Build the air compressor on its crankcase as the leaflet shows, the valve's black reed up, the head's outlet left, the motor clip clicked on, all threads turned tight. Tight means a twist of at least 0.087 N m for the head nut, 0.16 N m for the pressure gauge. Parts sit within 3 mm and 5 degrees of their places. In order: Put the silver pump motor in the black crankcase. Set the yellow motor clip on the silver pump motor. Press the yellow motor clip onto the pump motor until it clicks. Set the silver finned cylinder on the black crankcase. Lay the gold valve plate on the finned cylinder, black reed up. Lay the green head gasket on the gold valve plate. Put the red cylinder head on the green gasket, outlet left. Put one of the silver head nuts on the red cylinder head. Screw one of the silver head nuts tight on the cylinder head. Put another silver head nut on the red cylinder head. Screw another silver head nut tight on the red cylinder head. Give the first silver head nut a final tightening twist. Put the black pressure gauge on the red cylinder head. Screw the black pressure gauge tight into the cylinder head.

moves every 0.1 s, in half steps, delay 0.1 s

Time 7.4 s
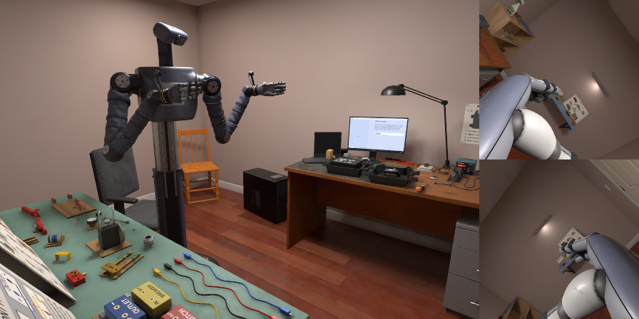C514 R459500569598494519518485403096t515488623i521606624m504606625r487607622l472604602e355569580 L546498671520491402402501480096t515512623i521394624m504394625r487393622l472396602e472572698

R498500499 L500498497 B500500546
B500500539
B500500533
R498500499 L498500499 B500500526
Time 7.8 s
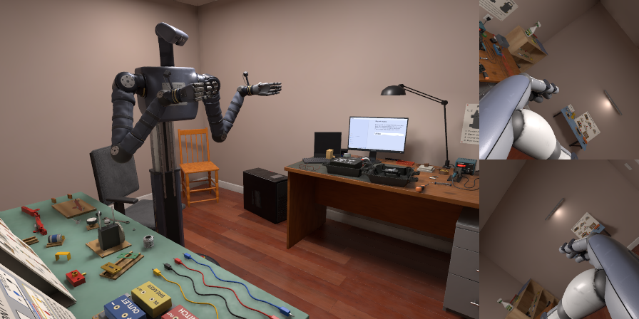C514 R471500578595494531530485406096t515488623i521606624m504606625r487607622l472604602e366569574 L543498689532491406405501468096t515512623i521394624m504394625r487393622l472396602e466572708

B500500520
R498500499 L500500497 B500500513
hold
R498500499 B503500501
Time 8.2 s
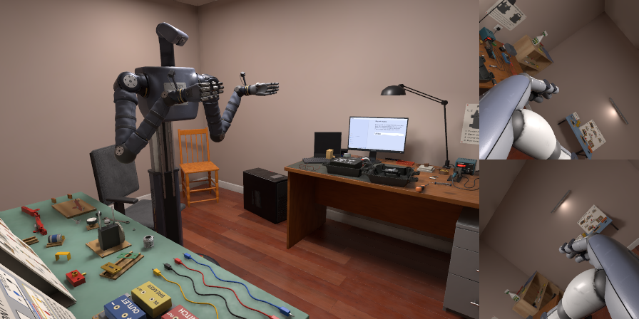C514 R475500582593494536535485408096t515488623i521606624m504606625r487607622l472604602e372569572 L542498697537491408407501463096t515512623i521394624m504394625r487393622l472396602e463572712

B509500499
B516500499
B524500499
B531500500
